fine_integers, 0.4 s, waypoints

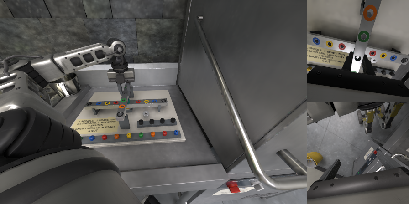R 210 -280 297, 0 0 -100, 0 100 0, 110. L 350 447 131, 0 0 -100, 70 -71 0, 28. Base. Head 40 38. Camera 106 56 418, 60 51 -62, 64 -77 0
21009,-28000,29729,-4,31413,5,11000,35009,44673,13140,29066,11907,-31,2752,0,0,0,6995,6645

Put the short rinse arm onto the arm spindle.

21000,-28011,29727,-4,31412,7,11000,35036,44659,11733,29058,11906,-20,0,-1,3,-2,6972,6636
